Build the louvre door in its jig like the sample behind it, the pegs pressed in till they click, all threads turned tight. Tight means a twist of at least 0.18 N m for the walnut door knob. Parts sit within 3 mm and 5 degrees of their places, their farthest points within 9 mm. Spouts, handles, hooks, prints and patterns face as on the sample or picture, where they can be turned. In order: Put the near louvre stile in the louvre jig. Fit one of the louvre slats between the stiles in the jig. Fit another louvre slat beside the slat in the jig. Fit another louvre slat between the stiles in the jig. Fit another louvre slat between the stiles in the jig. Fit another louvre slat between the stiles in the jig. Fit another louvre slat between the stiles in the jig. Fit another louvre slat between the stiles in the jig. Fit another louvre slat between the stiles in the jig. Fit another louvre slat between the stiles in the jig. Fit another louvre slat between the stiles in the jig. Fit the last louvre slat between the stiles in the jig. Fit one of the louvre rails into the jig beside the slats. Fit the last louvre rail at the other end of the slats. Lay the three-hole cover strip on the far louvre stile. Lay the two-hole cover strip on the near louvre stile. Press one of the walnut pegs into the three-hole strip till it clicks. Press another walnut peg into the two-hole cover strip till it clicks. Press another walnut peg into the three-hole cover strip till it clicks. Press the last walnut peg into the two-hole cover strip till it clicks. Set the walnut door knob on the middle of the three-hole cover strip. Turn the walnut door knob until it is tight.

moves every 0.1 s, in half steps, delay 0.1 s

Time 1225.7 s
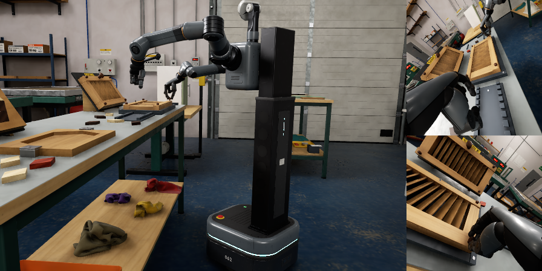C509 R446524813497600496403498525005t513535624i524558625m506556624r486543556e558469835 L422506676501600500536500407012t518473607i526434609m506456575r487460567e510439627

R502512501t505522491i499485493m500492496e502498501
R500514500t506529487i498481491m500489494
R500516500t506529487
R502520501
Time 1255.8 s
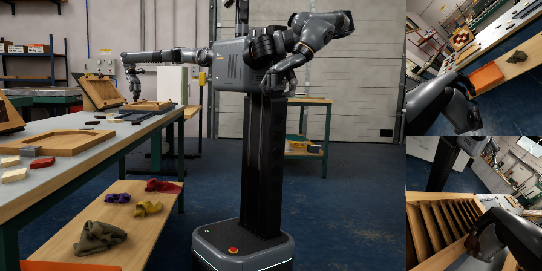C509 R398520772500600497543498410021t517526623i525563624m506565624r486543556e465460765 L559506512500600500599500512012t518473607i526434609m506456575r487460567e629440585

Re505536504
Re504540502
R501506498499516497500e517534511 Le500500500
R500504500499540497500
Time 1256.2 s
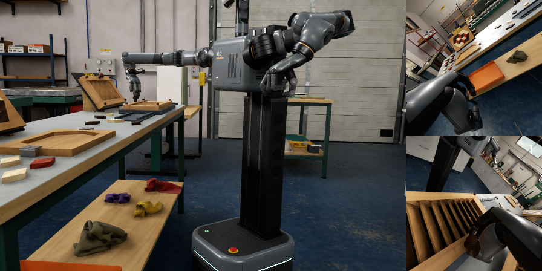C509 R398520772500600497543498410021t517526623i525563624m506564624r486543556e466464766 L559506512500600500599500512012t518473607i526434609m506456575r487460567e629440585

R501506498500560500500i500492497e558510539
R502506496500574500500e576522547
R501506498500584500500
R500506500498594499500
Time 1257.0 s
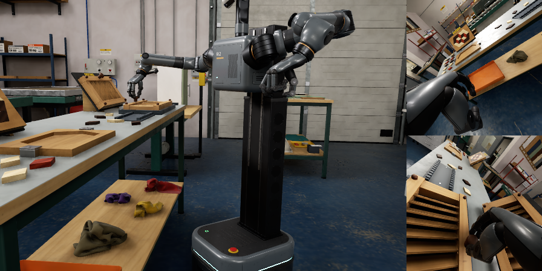C509 R398520772498600500436499423021t516526623i525563624m506565624r486543556e499472781 L559506512500600500599500512012t518473607i526434609m506456575r487460567e629440585

R499506502500602500500e556552495
R497506501500600500500
R497506501500600500500
R499506502500604500500
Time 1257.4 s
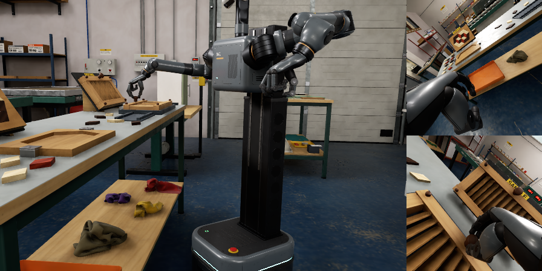C509 R398520771499600501401499489021t516527623i525564624m506565624r486543556e511481781 L559506512500600500599500512012t518473607i526434609m506456575r487460567e629440585

R499506502500608500500
R498506504500610500500
R500506504501612498500
R500506504501612498500e408494482
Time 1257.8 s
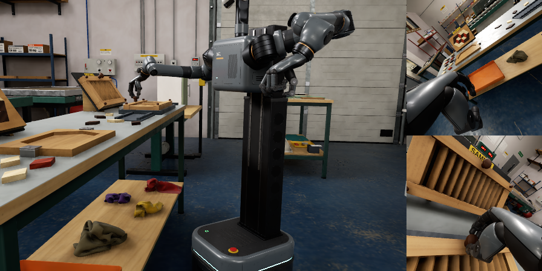C509 R397520772499600501422498563021t517527623i525564624m506565624r486543556e505483780 L559506512500600500599500512012t518473607i526434609m506456575r487460567e629440585

R500506504501612498500e404488476
R501506503501612498500e404458476
R501506503499610497500e409422475
R503506503499606497500e417406470
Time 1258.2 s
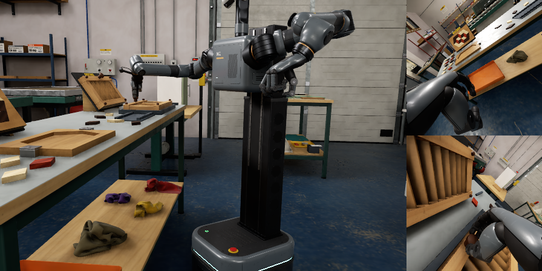C509 R397520772500600502494498600021t517527623i525564624m506565624r486543556e485479775 L559506512500600500599500512012t518473607i526434609m506456575r487460567e629440585

R505504504501600498500e429424467
R504504502501592498500e439442460
R504504502498582499500e447452461 Le498492499
R506502502498574499500e462462467
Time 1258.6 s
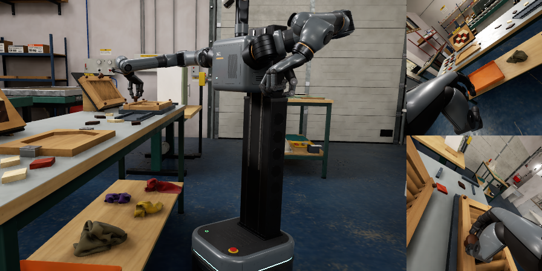C509 R397520773502600501562498578021t517527623i525564624m506565624r486543556e469462768 L559506512500600500599500512012t518473607i526434609m506456575r487460567e629440585

R504502502500548500500e474478479
R504502502500520500500
hold
hold
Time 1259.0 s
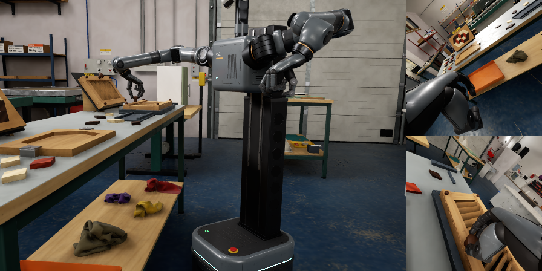C509 R397520773502600500586498551021t517527623i525564624m506565624r486543556e463457763 L559506512500600500599500512012t518473607i526434609m506456575r487460567e628439585

R502502501t502521494i500492498m500488495
R500502500500494500500t501509498i500497499m500495498
R500502500500476500500t500499500i500501500m500501500
R498502499500454500500t500499500i500501500
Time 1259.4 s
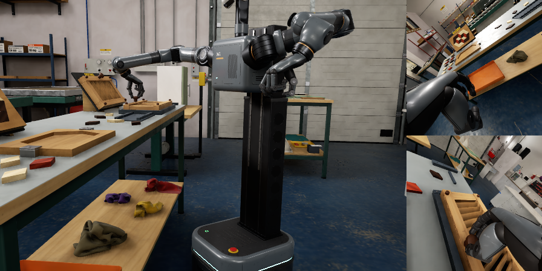C509 R397520773502600500585498552021t517526623i525564624m506565624r486543556e463457763 L559506512500600500599500512012t518473607i526434609m506456575r487460567e628439585

R498502499502430501500t499499500i500502500m500502500
R498500499502414501500t499498500i500502500m500502500
R499498497502404501500t500497500i500503500m500503500
R500496496500400500500m500503500
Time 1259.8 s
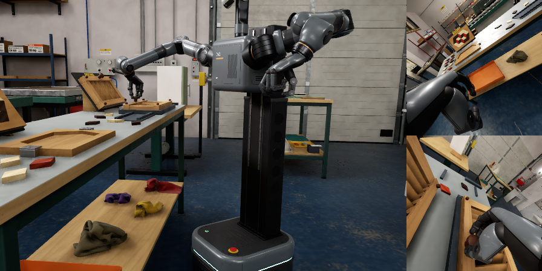C509 R397521773502600502543498590027t517523624i525566624m506567624r486543556e468444764 L559506512500600500599500512012t518473607i526434609m506456575r487460567e628439585

R500496496500398500500m500502500e544386457
R499496497499400502500i500502500r500499504
R497498501499398502500t499501500r500498506
R497498501499398502500i500502501m500501501r500497507
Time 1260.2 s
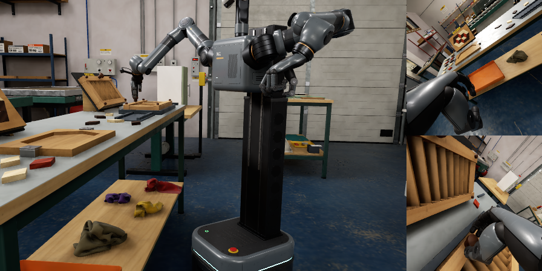C509 R397521772501600503470498595031t518521624i526569624m506570624r487542558e477421756 L559506512500600500599500512012t518473607i526434609m506456575r487460567e628439585

R500496500499398502500r500499506e549468496
R501496498499398502500i500501500r500500504
R503498499499398502500
R506500502500398500500
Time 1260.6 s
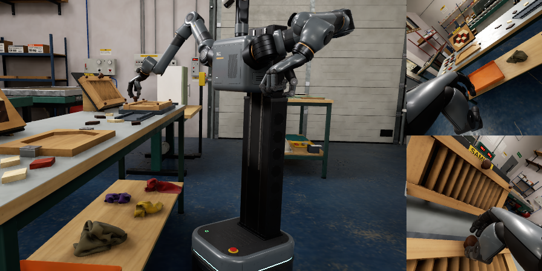C509 R397520772499600502417498555032t517522624i526570625m506571625r487540565e486413754 L559506512500600500599500512012t518473607i526434609m506456575r487460567e628439585

R504504502498398499500
R501504503498398499500
R499500502499398502500r500500501
R497498501499400502500
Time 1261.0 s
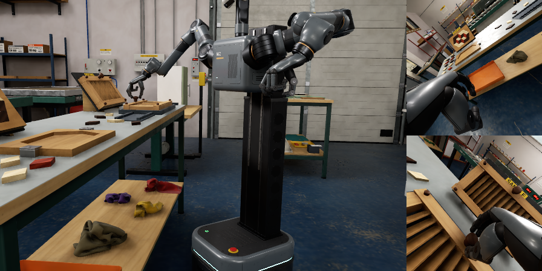C509 R398521772498600501404499473032t517522624i526571624m506571625r487540566e493422764 L559506512500600500599500512012t518473607i526434609m506456575r487460567e628439585

R498500499500398500500
R499500502500398500500
R498500504500400500500
R497500501500400500500
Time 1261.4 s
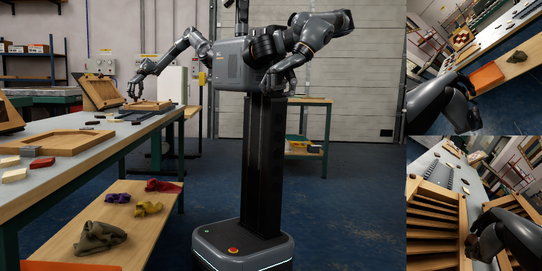C509 R399521772498600499449498414032t517522624i526571624m506571625r487540567e483432767 L559506512500600500599500512012t518473607i526434609m506456575r487460567e628439585

R497500501500398500500
R497500501501398498500
R497500501501400498500
R496500500500400500500
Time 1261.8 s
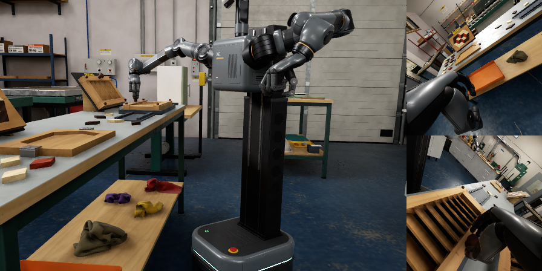C509 R399521773499600497523498403032t517522624i526571624m506571625r487540567e468448765 L559506512500600500599500512012t518473607i526434609m506456575r487460567e628439585

R496500498502410501500
R497500497503424499500
R496498498503454499500
hold
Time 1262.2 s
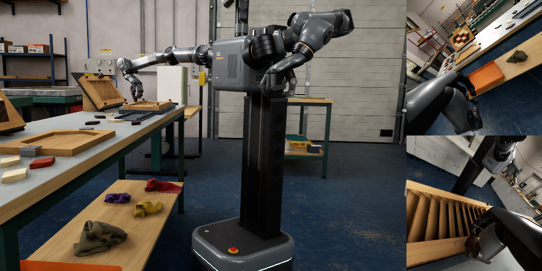C509 R399521773501600497576497435032t517522624i526571624m506571625r487540567e456460757 L559506512500600500599500512012t518473607i526434609m506456575r487460567e628439585

hold
hold
Rt500505500i500496500m500494500
R499500497500502500500
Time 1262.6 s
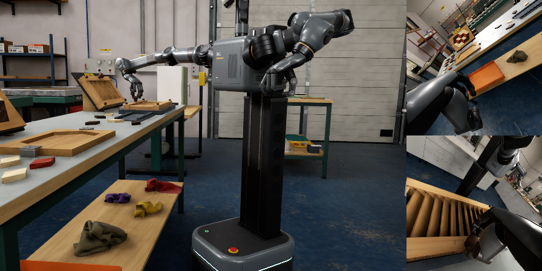C509 R398521773501600498577498437032t517522624i526571624m506571625r487540567e454461756 L559506512500600500599500512012t518473607i526434609m506456575r487460567e628439585

R501500498500504500500t500505500m500494500
R500500500500510500500t500500499i500496501
R500500500500526500500i500496500m500499499e511490509
R500500500500546500500i500495500
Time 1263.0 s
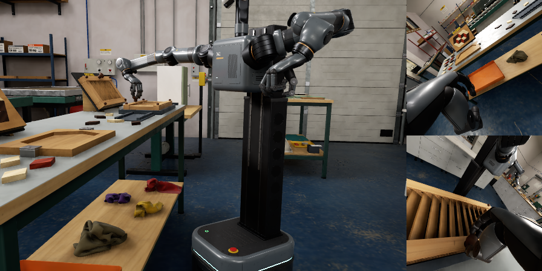C509 R398521773501600498573498432026t517524624i525566625m506566625r487540567e455461756 L559506512500600500599500512012t518473607i526434609m506456575r487460567e628439585

R502500501499570502500t500502500i500498499m500498499
R500500500499590502500t501511498i500495498m500493498r500500499
R500498500497602501500t502521495i499491497m500489496r500500497
R498498499497608501500t503526492i499487496m500485494
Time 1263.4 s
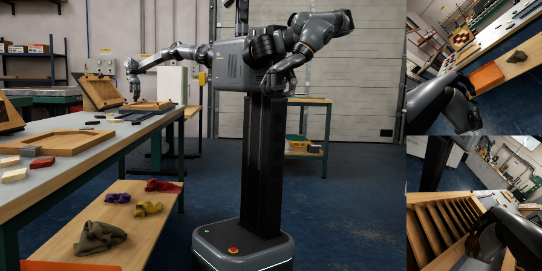C509 R399521772500600498526498403023t517525623i525564624m506566625r487540566e463453763 L559506512500600500599500512012t518473607i526434609m506456575r487460567e628439585

R498498499500612500500r500500497
R498498499500610500500r500500497e579418509
R497498501499610502500
R497498501499610502500r500500497
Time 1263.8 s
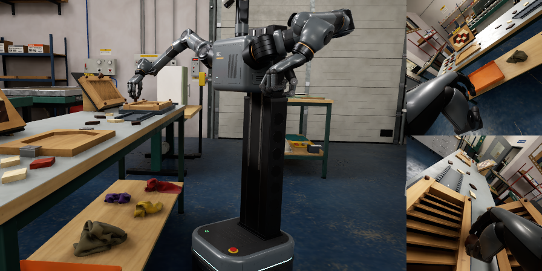C509 R398521772499600498446498416021t517526623i525563624m506565625r487541562e479435767 L559506512500600500599500512012t518473607i526434609m506456575r487460567e628439585

R497498501499610502500t502524492r500500497
R497498503502608501500
R497498503502606501500r500501497
R495496502502604501500
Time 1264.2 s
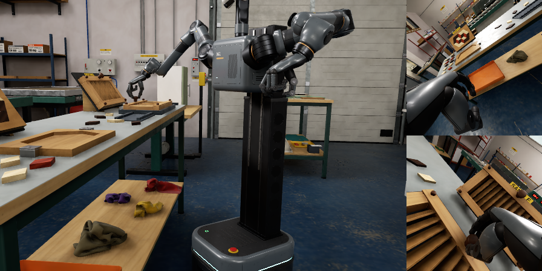C509 R398521771499600500402499482021t517527623i525564624m506565625r487541559e492423765 L559506512500600500599500512012t518473607i526434609m506456575r487460567e628439585

R492496503499604502500
R492496503501604503500e459464448
R494496504502606501500t502525492r500501499
R497498503500608500500
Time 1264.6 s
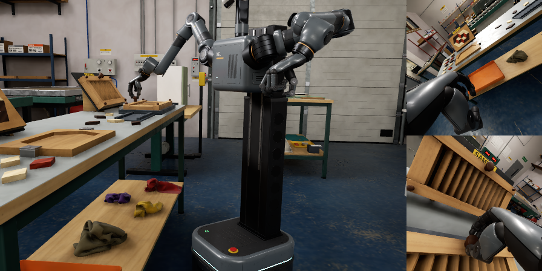C509 R397521772498600501418498557021t517526623i525562624m506565625r487542557e488414755 L559506512500600500599500512012t518473607i526434609m506456575r487460567e628439585

R498498504500610500500
R500500504498610499500
R501500503499608497500
R502500501499610497500
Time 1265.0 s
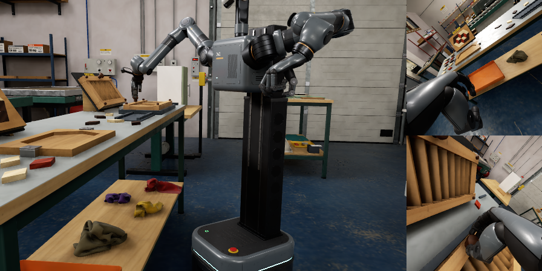C509 R397521773500600502486498599021t516526623i525562624m506565625r486542556e478421757 L559506512500600500599500512012t518473607i526434609m506456575r487460567e628439585

R502500501499602497500
R502500501499588497500
R503502499500556500500
R503502499500522500500
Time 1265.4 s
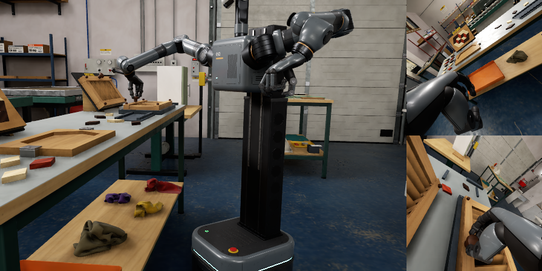C509 R397521773502600501553498585021t516526623i525562624m506565625r486542556e469443764 L559506512500600500599500512012t518473607i526434609m506456575r487460567e628439585

hold
R502500496500498500500
R501500498
Rt502522494i499491497m500489496
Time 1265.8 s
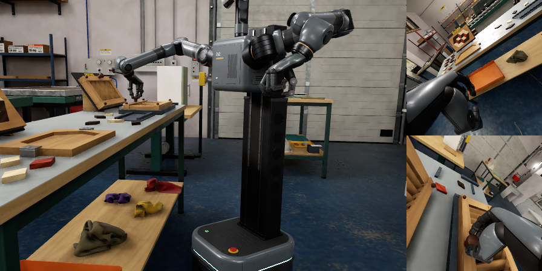C509 R397521773502600501557498582021t517526623i525563624m506565625r486542556e468446764 L559506512500600500599500512012t518473607i526434609m506456575r487460567e628439585

Rt501509498i500496499m500495498
R501500498500496500500t500499500i500501500m500501500
R500500500500478500500i500501500
R498500499500454500500t499498500i500501500m500502500
R499500497499428502500t499498500i500502500m500502500
